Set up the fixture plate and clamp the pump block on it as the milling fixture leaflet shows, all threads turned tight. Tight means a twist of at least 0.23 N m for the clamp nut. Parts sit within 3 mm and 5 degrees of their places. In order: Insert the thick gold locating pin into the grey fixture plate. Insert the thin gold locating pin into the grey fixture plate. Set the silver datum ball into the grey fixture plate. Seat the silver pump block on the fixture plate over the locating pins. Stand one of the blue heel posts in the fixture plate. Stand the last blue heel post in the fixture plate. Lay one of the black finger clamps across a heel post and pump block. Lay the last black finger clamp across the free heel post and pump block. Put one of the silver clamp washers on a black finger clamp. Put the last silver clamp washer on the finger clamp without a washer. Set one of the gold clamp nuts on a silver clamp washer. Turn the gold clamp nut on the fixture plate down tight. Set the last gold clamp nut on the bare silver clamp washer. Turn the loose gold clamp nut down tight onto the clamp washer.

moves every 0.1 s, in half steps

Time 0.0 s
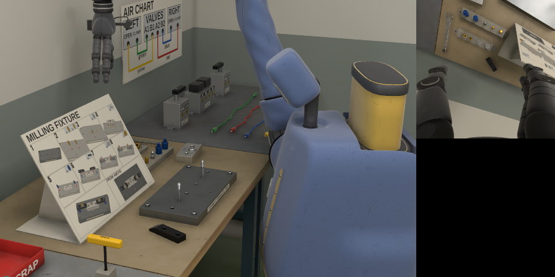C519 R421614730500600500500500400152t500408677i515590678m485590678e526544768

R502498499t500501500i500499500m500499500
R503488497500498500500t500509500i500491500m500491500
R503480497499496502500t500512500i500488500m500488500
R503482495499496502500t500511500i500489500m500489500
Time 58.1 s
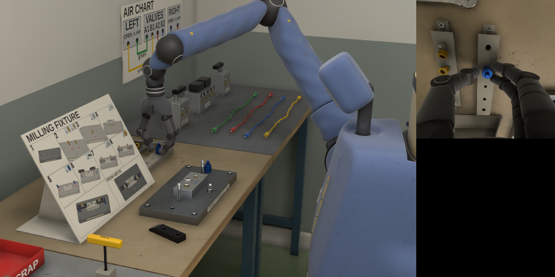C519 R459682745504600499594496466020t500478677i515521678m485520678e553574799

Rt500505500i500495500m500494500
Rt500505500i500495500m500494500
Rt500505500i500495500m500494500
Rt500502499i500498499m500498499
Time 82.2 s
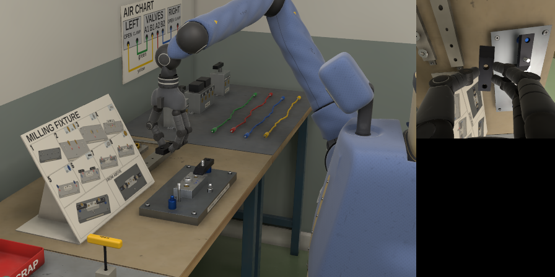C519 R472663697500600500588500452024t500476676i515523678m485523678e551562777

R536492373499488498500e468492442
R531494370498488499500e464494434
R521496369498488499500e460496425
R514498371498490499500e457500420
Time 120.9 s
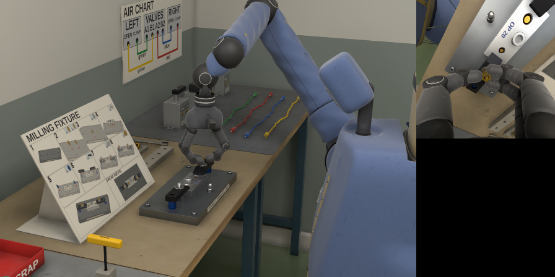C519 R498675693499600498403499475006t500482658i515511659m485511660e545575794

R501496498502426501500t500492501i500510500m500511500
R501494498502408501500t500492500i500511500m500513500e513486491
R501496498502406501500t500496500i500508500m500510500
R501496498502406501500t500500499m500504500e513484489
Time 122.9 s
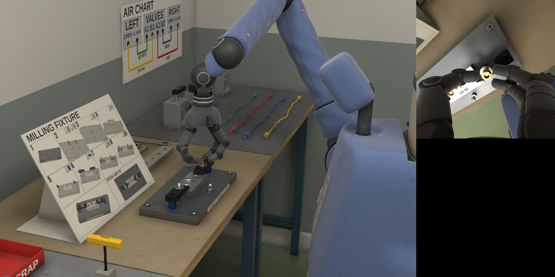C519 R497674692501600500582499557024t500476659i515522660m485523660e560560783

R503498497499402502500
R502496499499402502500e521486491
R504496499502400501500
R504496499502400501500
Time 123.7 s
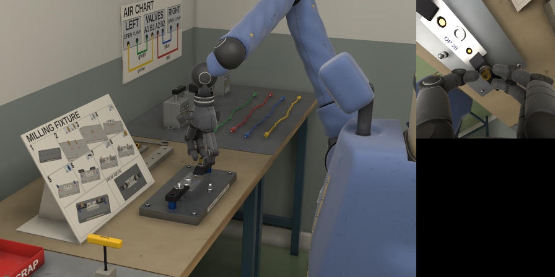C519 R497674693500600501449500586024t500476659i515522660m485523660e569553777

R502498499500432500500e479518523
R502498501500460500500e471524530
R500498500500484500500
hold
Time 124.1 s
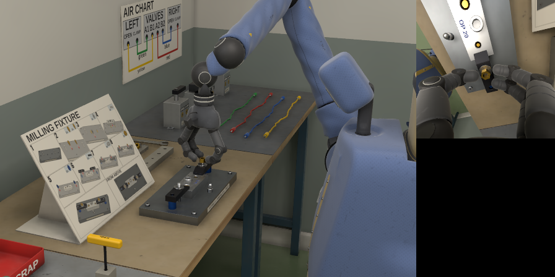C519 R497674693500600500423500564024t500476659i515522660m485523660e565556780

hold
R503498497i500499500
R503498497500508500500t500505500i500495500m500495500
R502498494500514500500
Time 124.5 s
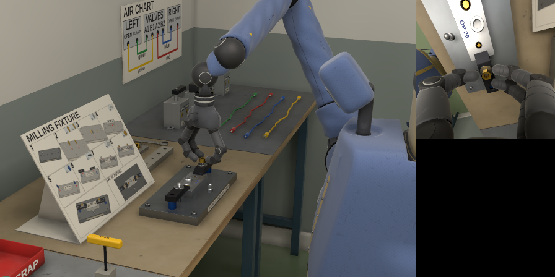C519 R498674693500600500425500566022t500477659i515521660m485522660e565556780

R502498494500512500500i500495500
Rt500503500i500495500m500495500
Rt500503500i500495500m500495500
Rt500503500i500495500m500495500
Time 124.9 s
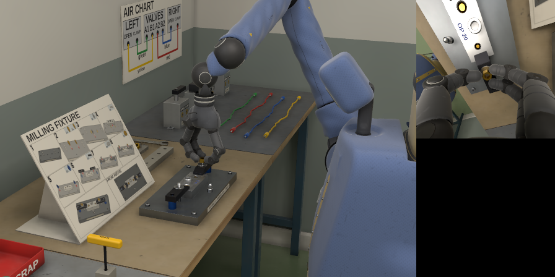C519 R498674692500600500429500570011t500482659i515515660m485516660e564557780

Rt500504500i500495500m500495500
R501498498502508501500t500504500i500494500m500495500
R501498498500540500500t500499499i500494499m500500501
R501498498500576500500t500501499i500499499m500500499
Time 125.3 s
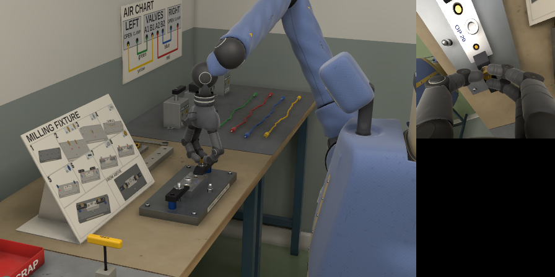C519 R498673692500600500438500578005t500484659i515511661m485513661e564557781

R501500498500592500500t500502498i500498498m500498498e484516514
R501500496500596500500t500505497i500497497m500496497
R501498498500598500500e484514514
R501500498500598500500t500505498i500495497
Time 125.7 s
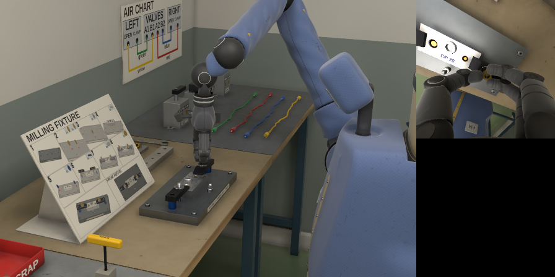C519 R497674692500600500504500600005t500484658i515511660m485512659e560560783

R501498498500598500500i500496498m500496499
R501498498500598500500e484516514
R501500498500598500500
R501500498500598500500e485516510
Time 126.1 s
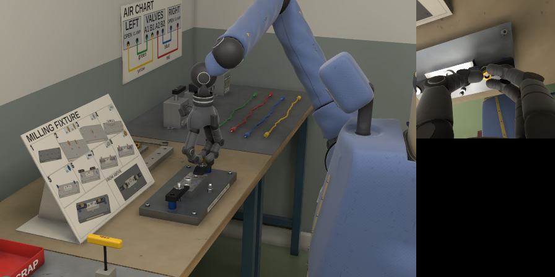C519 R497674692500600500570500572004t500484658i515511660m485512660e556563786

R501500498500598500500
R502500499500598500500
R502500499500598500500e484516512
R502500499500598500500
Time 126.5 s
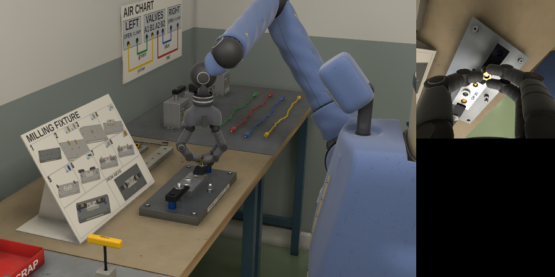C519 R497674693500600500600500506004t500484658i515510660m485512660e553567788

R502500499500598500500e485514508
R502500499500598500500
R503500497500598500500
R503500497500598500500e485514508
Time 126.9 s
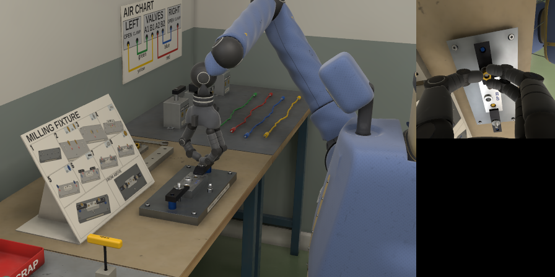C519 R497674693500600500578500438004t500484658i515510660m485511660e550570791

R503500497500598500500
R503500497500596500500e486514507
R503500497500596500500
R503500497500598500500e486514505
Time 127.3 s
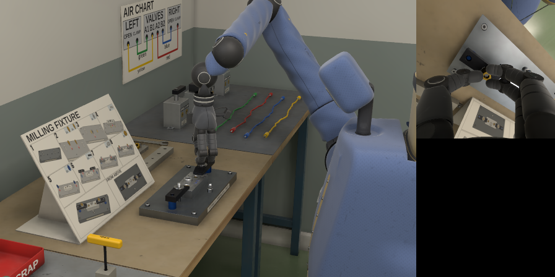C519 R497674693500600500517500401004t500484658i515510660m485511660e547572792

R501500496501598498500
R501500496500598500500e486514507
R502500494500598500500
R502500494500598500500e486514507
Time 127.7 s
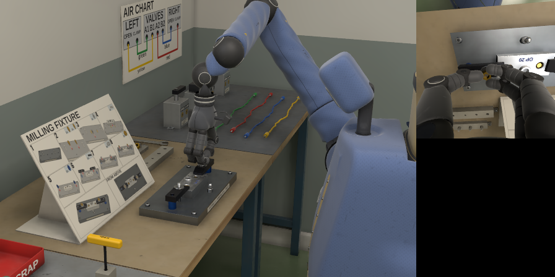C519 R497674693500600500446500416004t500484658i515510660m485511660e544575793

R501500496500598500500
R501500496500588500500e499502502
R501500496500570500500e519484493
R501500496500546500500e516484494
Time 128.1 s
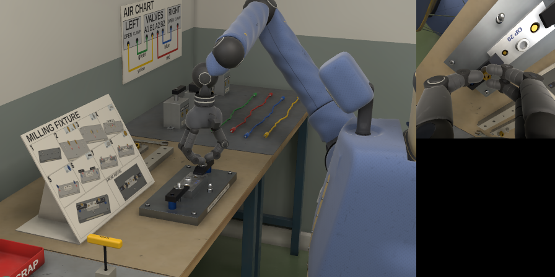C519 R498674693500600501407500465004t500484658i515510660m485511660e545574792

R501500496500522500500
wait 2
Rt500504498i500498499m500497498
Rt500502499i500499499m500499499
Rt500499500i500501500m500501500
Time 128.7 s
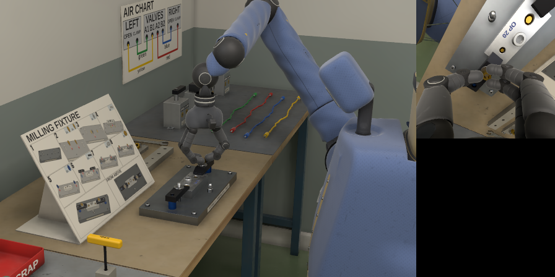C519 R498674693500600501403500474005t500484658i515510660m485512660e546573792

R499500496500494500500t500498500i500502500m500502500
R499498498500460500500t500497500i500504500m500504500
R501498498500424500500t500496500i500505500m500505500e511494499
R501498498500408500500t500491500i500511500m500510500
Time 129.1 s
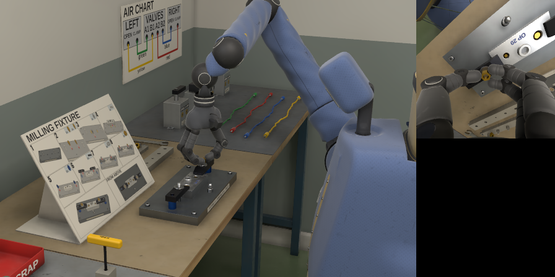C519 R497674693500600500419500441013t500480659i515514660m485516660e547573792

R501498498502404501500t500491500i500509500m500508500e514488495
R500498500502404501500t500496500
R501498498500406500500t500501500e514488495
R501498498500406500500t500503500
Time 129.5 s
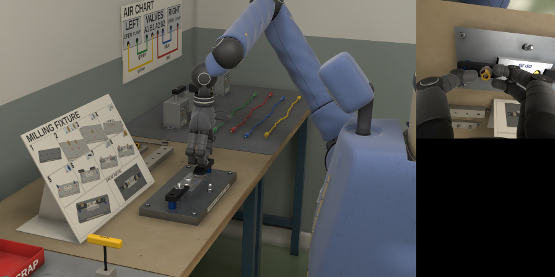C519 R497674693500600500478500402026t500474659i515522660m485523660e550570790

R501498498502404501500
R501498498502404501500e512490493
R501496498500402500500
R501496498500402500500e516486494
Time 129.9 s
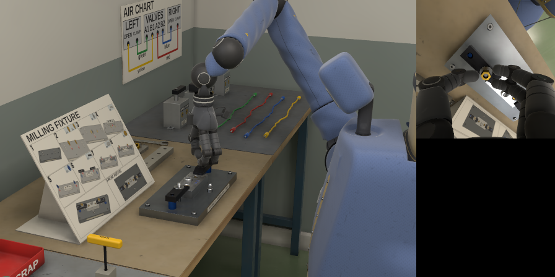C519 R497674693500600500549500413024t500476659i515522660m485523660e552567789

R499498498500402500500
R499498496502402501500e515486490
R501498496502402501500
R503498497500402500500e517488492
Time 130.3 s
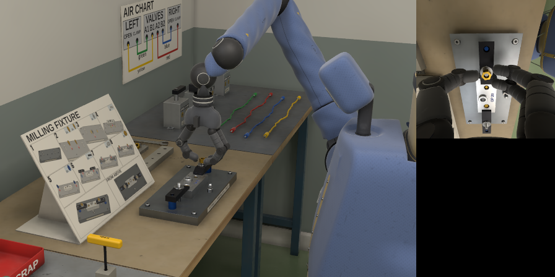C519 R497674692500600501595500468024t500476659i515522660m485523660e555564786

R501498496500402500500
R501498496499402502500e515486492
R501498496499402502500
R503498497500402500500e517488490
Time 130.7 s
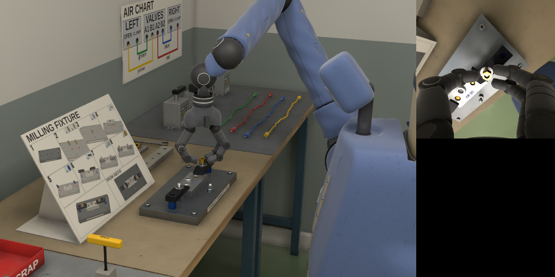C519 R497674692500600500592500540024t500476659i515522660m485523660e559561784

R503498497502402501500
R503496497502402501500
R503496497500402500500e517486492
R505496497500402500500
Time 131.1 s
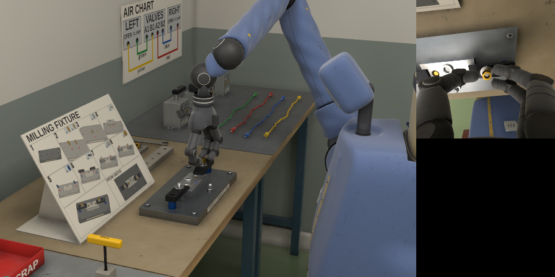C519 R497674692500600500541499591024t500476659i515522660m485523660e562558781

R505498497500400500500e519486491
R502498499500400500500
R502498499499402502500e519488491
R502498499499402502500
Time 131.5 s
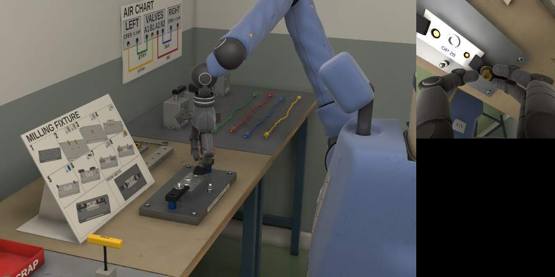C519 R498674692500600500468500595024t500476659i515522660m485523660e567555778

R504496499500406500500
R502496499500424500500e491510510
R501498498500446500500e472524526
R501500498500472500500
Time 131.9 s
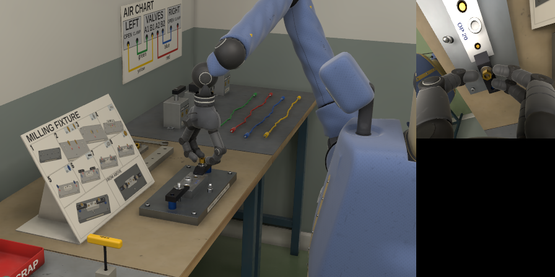C519 R498674692500600500426500567024t500476659i515522660m485523660e566556779

hold
hold
hold
R500498500502496501500t500505500i500495500m500495500
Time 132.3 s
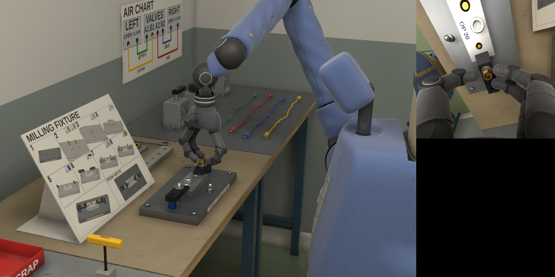C519 R498674692500600500425500566024t500476659i515522660m485523660e565556780

R500498500500490500500
R502498499i500495500
Rt500503500i500495500m500495500
Rt500503500i500495500m500495500
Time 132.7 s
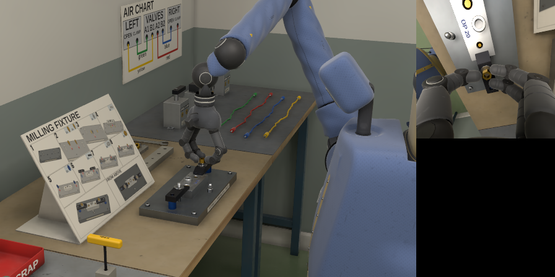C519 R498674692500600500423500563013t500481659i515516660m485517660e565556780

Rt500503500i500495500
R501498498t500504500i500495500m500495500
R501498498502508501500t500504500i500495500m500495500
R501498498502542501500t500499500i500495500
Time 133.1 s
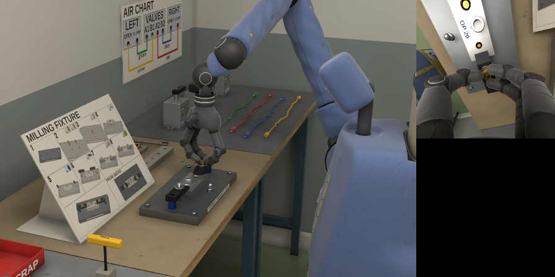C519 R498674692500600501427499568005t500484659i515512661m485512660e565556780

R501498498500576500500i500494499m500499500
R501500498498594499500t500502498i500498498
R501500498500598500500t500505498i500498498m500499499e481518516
R501500496500600500500t500507497i500498498m500497498
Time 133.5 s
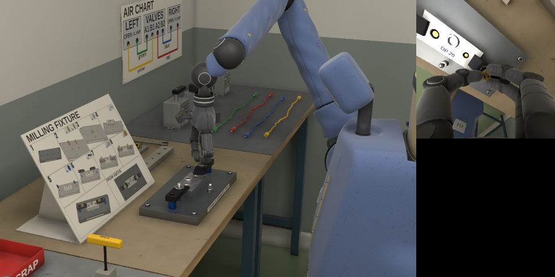C519 R497674692500600500487500599005t500483659i515511660m485511660e561559783

R501498496500600500500e482514512
R501500498500600500500i500496498m500496498
R501500498500598500500
R501500498500598500500e484516514
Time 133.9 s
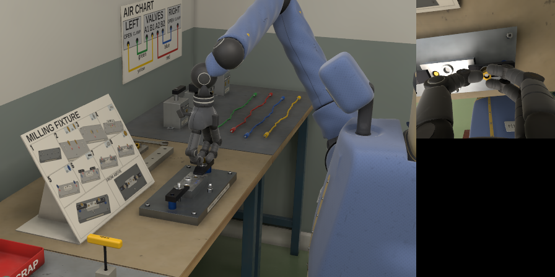C519 R497674692500600500558500582004t500484659i515511660m485511660e557563785

R501500498500600500500
R501500498500600500500e485516510
R500500500500598500500
R501500498500596500500
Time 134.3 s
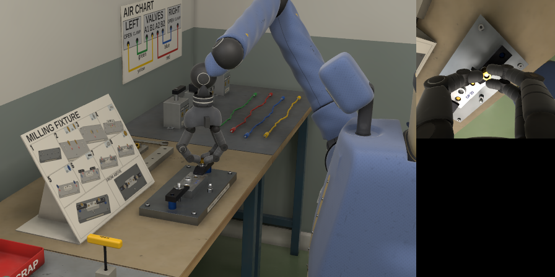C519 R497674692500600500598500521004t500484659i515511660m485511660e554566787

R501500498500596500500e484514512
R501500498500596500500
R502500499500594500500e487514511
R502500499500594500500
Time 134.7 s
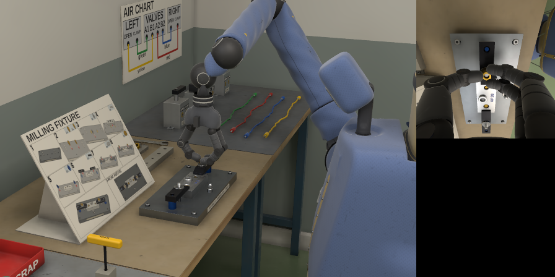C519 R497674693500600500588500452004t500484659i515511660m485511660e551568789

R502498499500596500500e487514509
R502498499500596500500
R503500497500594500500e487514509
R503500497500594500500
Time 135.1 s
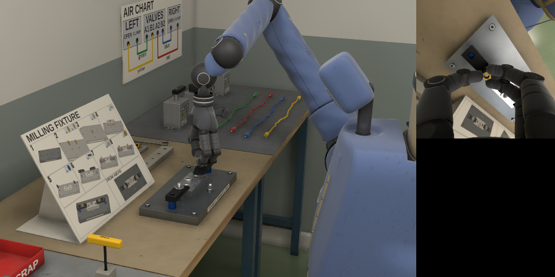C519 R497674693500600500535500406004t500484659i515511660m485511660e548571791

R503498497500594500500
R503500497500596500500e488514507
R503500497500596500500
R503498495500594500500e489512503
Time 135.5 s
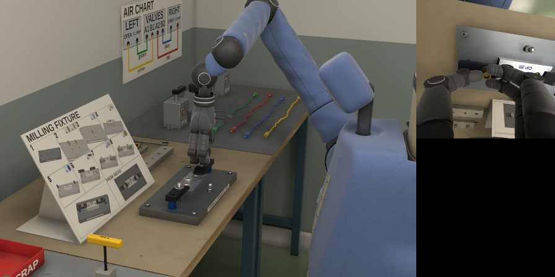C519 R497674693500600500465500406004t500484659i515511660m485511660e545574793

R502500494500594500500
R502500494500594500500e486512505
R501500496500594500500
R502498494500582500500e505494497
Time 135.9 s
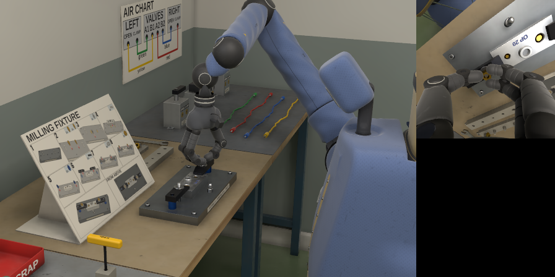C519 R497674693500600500413500450004t500484659i515510660m485511659e543576794

R501498496501564498500e519480491
R501498496500540500500
hold
R501500496500502500500
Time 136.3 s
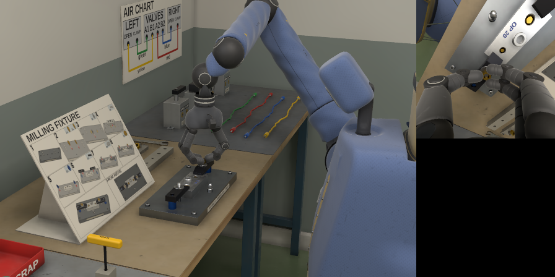C519 R498674693500600500404500473004t500484659i515511660m485511660e545574793

hold
Rt500505498i500497499
Rt500502499i500499500m500498499
Rt500499500i500501500m500501500
Rt500498500i500502500m500502500
Rt500497500i500503500m500504500
R501498498500472500500t500496500i500504500m500505500e506496500
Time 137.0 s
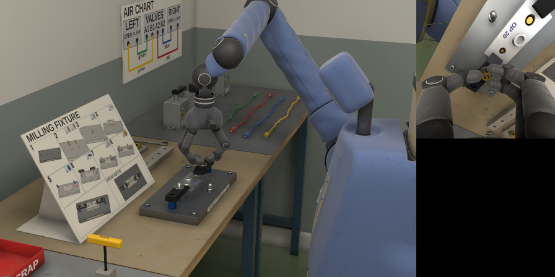C519 R497675693500600500404500471009t500481659i515513660m485513660e545574792

R501498498500432500500t500491500i500511500m500511500
R501496498500410500500t500494500i500509500m500509500e513490497
R501498498502406501500t500498500m500506500
R501498498502406501500e514488495
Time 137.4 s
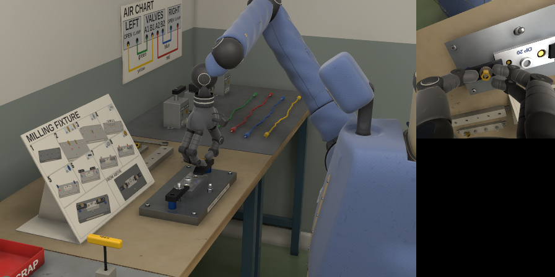C519 R497675693500600501442501419024t500475659i515522660m485522660e548572791

R501498498500406500500
R500496500500406500500e515490498
R500498500500404500500
R501498498502402501500e514488493
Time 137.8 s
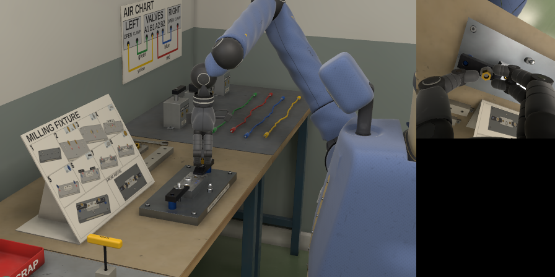C519 R497675693500600500510500400024t500476659i515522660m485522660e550569790

R499498496502402501500
R501496496500402500500e514486493
R501498498500402500500
R501498498499402502500e516488494
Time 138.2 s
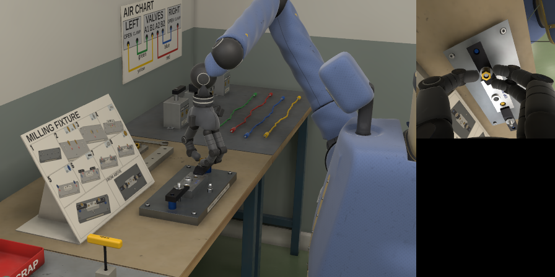C519 R497675693500600500574500433024t500476659i515522660m485522660e553566788

R499498496500402500500
R501496496500402500500e515488492
R501498496502402501500
R503498497501402502500e515486490
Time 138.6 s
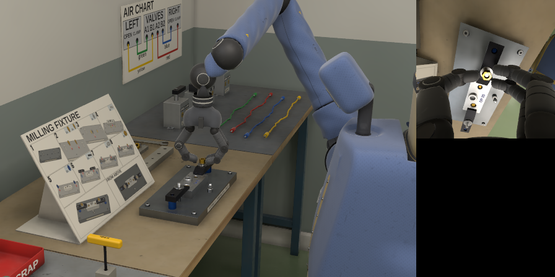C519 R497675692500600501600500500024t500476659i515522660m485522660e557563785

R503498497500402500500
R502498499500402500500e517488492
R501498496500402500500
R503496497500402500500e519486491
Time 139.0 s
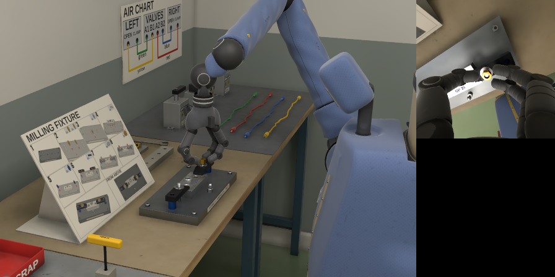C519 R497674692500600501574499567024t500476659i515522660m485522660e560560782

R503498497500402500500
R504496499499402502500e519488491
R504498499499402502500
R505498497500402500500e518486488
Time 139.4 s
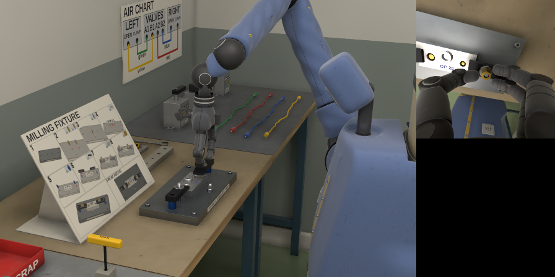C519 R497674692500600500509500600024t500476659i515522660m485522660e564557780

R503498497502402501500
R502496499502402501500
R502498499500402500500e517490492
R502498501500418500500e502504507
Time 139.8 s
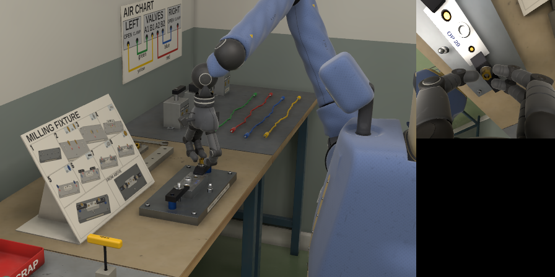C519 R498674692500600501441500581024t500476659i515522660m485522660e568553777

R502496499500438500500e476522527
R501498498500464500500e474524528
hold
hold
